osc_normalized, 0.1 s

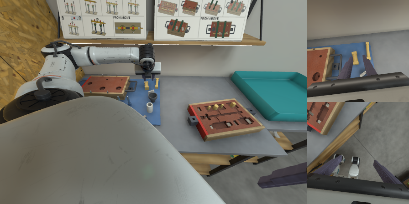R 346 -138 167, 0 0 -100, 0 -100 0, 128. L 442 533 105, 36 49 -80, 81 -59 0, 39. Base. Head 52 46. Camera 119 64 468, 43 55 -71, 79 -61 0

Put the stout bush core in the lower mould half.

[0.000, 0.000, 0.000, 0.000, 0.000, 0.000, -1.00, -0.017, 0.025, -0.005, 0.010, -0.001, 0.016, 0.39, 0.000, 0.000, 0.000, 0.000, 0.000]
